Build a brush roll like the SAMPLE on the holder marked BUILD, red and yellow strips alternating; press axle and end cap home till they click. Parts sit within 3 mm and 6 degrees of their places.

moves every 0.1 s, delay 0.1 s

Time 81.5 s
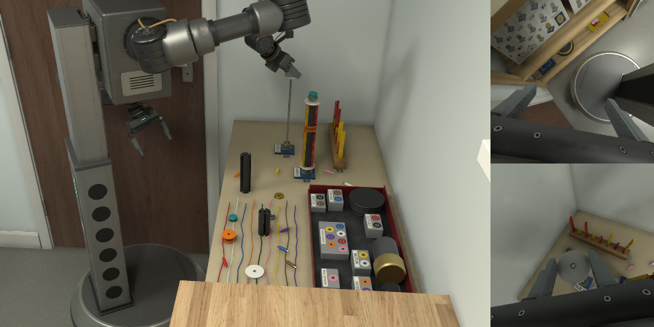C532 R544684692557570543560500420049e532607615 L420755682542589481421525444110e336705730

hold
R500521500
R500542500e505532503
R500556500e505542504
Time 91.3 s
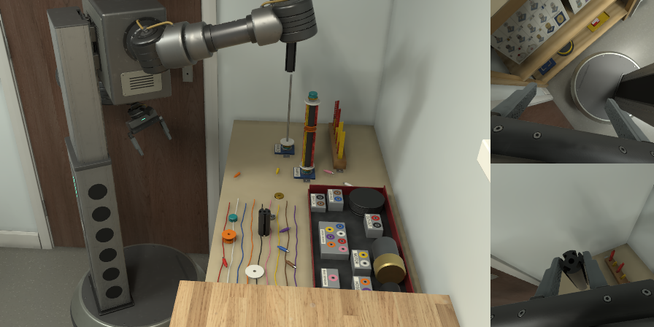C532 R542652701519557580597500477035e534603584 L420755682542589481421525444110e337705730

hold
hold
R501499487
R502499476
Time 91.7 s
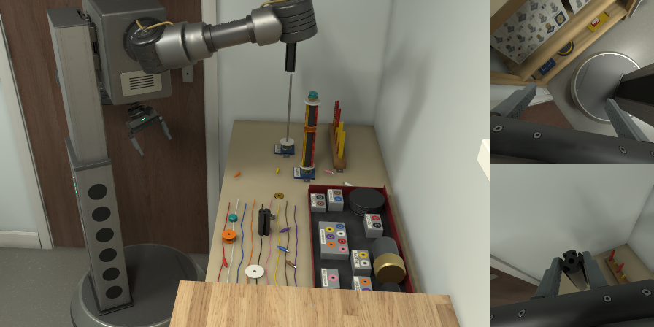C532 R542652701519557580597500477035e534603584 L420755682542589481421525444110e337705730

R502499477
R501500487
R500503496
R500505501499500500500
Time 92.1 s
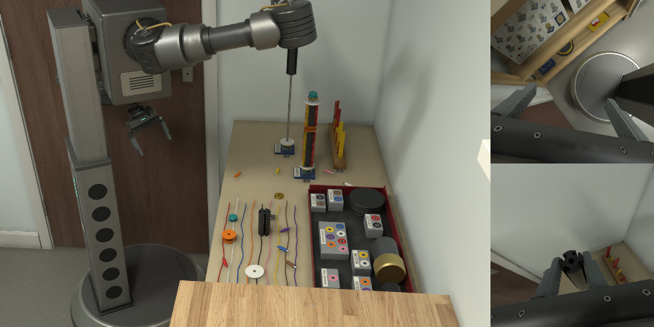C532 R543652693519557580597500477035e533604576 L420755682542589481421525444110e337705730

R500506502
R500505500
R500504499
hold
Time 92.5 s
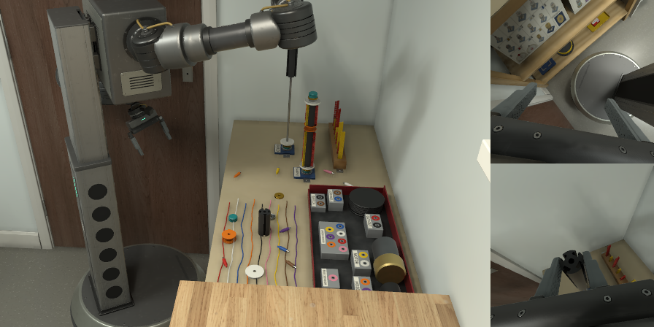C532 R543654693519558579597500477035e533605576 L420755682542589481421525444110e337705730

hold
hold
R499499500
R499510499
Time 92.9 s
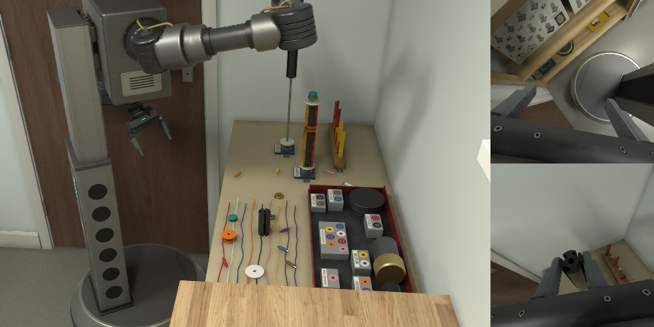C532 R543655693519558579597500477035e533605576 L420755682542589481421525444110e337705730

R500530499e504517501
R500548500e506528502
R501554500
R500554500
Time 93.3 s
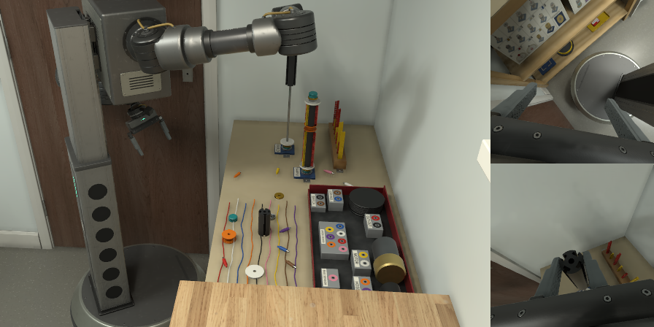C532 R543668693519558580597500477035e535615577 L420755682542589481421525444110e336706729

R500553499
R499553499
R499553500e501537504
R500553500e499537505
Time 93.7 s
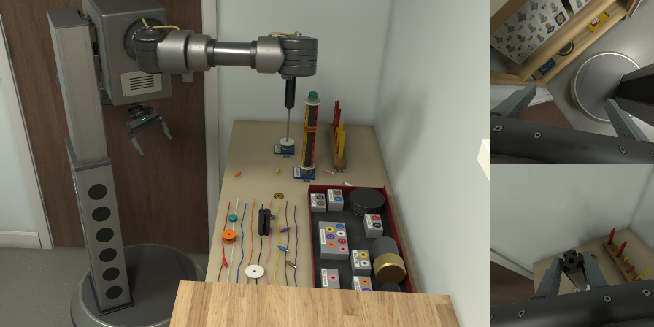C532 R543689693519558579597500477035e536631578 L420755682542589481421525444110e336706729

R500552500e498535505 Le501499503
R500547499e497533505
R499538499e497526504
R500527499
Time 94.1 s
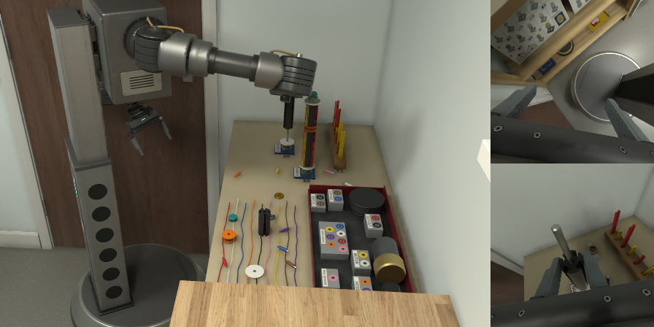C532 R543709693519558579597500477035e535643580 L420755682542589481421525444110e337705730

R499524500
R499521500
R499516500
R500510500
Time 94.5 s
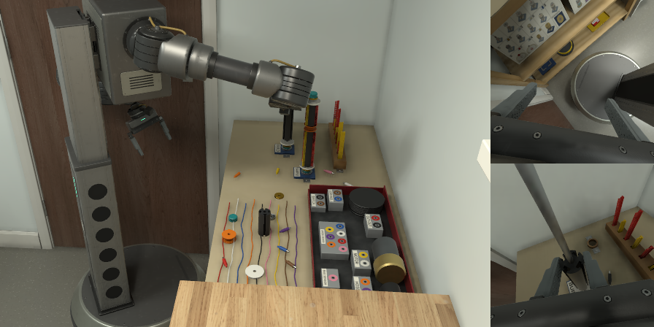C532 R543719693519558580597500477035e534649582 L420755682542589481421525444110e337705730

R500504500
hold
hold
hold
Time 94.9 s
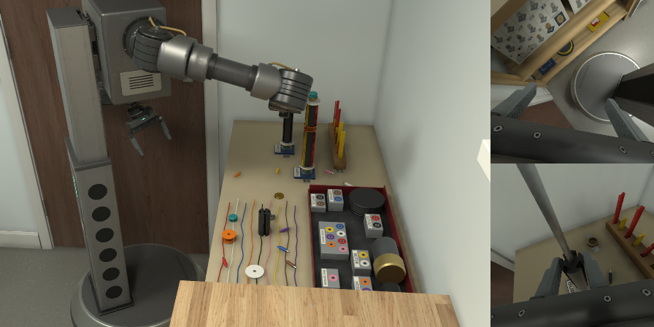C532 R543720693519557580597500477035e534650582 L420755682542589481421525444110e337705730

hold
R500502500500500500513
R500501500
hold
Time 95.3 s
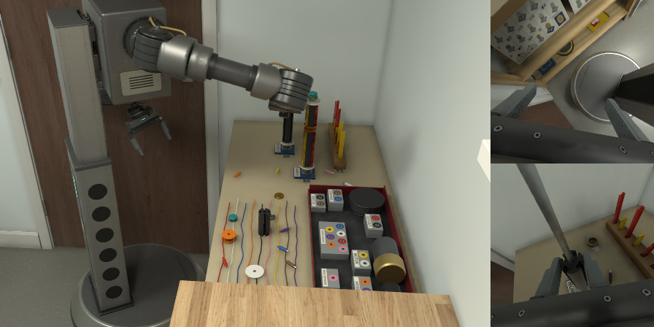C532 R543720693519557580597500477048e534650582 L420755682542589481421525444110e337705730

hold
R499498498
R497490488
R495483477500501500472
